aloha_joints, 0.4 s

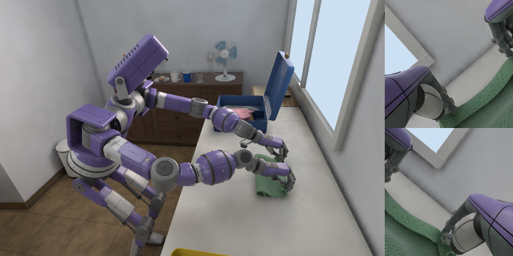R joints 102 19 -73 57 24 -38 49, 795 -90 38, 43 1 -90, 89 15 43, 0, tips 19 44 122, 21 58 126, 4 49 122, -13 49 122. L joints 105 18 -78 57 23 -40 56, 792 75 37, 43 0 -90, -90 13 -43, 0, tips 11 -51 122, 21 -45 124, 0 -54 127, -13 -47 122. Torso joints 340. Base. Camera 631 -801 690, -24 84 -49, 97 23 -7
[1.830, 0.307, -1.362, 1.002, 0.394, -0.701, 0.972, 0.00, 0.011, -0.051, 0.122, 0.021, -0.045, 0.124, 0.000, -0.054, 0.127, -0.013, -0.047, 0.122, 1.789, 0.331, -1.267, 1.000, 0.415, -0.666, 0.851, 0.00, 0.019, 0.044, 0.122, 0.021, 0.058, 0.126, 0.004, 0.049, 0.122, -0.013, 0.049, 0.122, 0.340, 0.000, 0.000, 0.000]

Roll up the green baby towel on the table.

[1.827, 0.297, -1.361, 0.984, 0.384, -0.690, 0.976, 0.00, 0.019, -0.073, 0.110, 0.019, -0.033, 0.117, 0.004, -0.043, 0.120, -0.013, -0.050, 0.122, 1.784, 0.324, -1.265, 0.986, 0.396, -0.654, 0.860, 0.00, 0.019, 0.067, 0.111, 0.020, 0.039, 0.118, 0.004, 0.048, 0.121, -0.013, 0.052, 0.122, 0.340, 0.000, 0.000, 0.000]
